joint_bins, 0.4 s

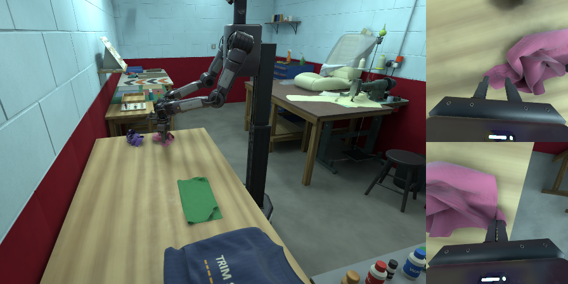R joints 28 1 -19 45 -33 -69 20, 539 -112 815, -1 2 -100, 45 -89 -3, 2. L joints 19 -5 -14 60 -15 -78 23, 518 79 838, -1 -5 -100, -10 -99 5, 36. Torso joints 910. Base. Camera 267 1471 1463, -4 -91 -42, -100 4 0

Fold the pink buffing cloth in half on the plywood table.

128 128 128 128 128 128 128 4 128 127 135 118 129 141 128 83 128 128 128 128
